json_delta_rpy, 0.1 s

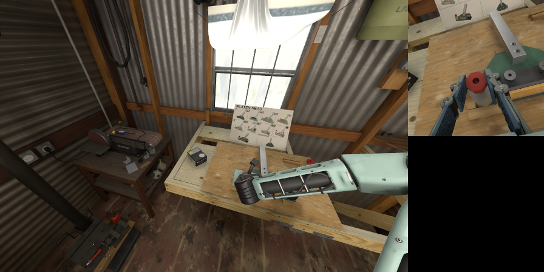R 490 251 130, 76 19 -62, 25 -97 0, 36. Base. Camera -6 181 689, 69 43 -58, 53 -85 0

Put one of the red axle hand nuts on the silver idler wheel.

{"arm": {"position": {"x": -0.1, "y": 0.3, "z": -0.5}, "grip": 0.18}}
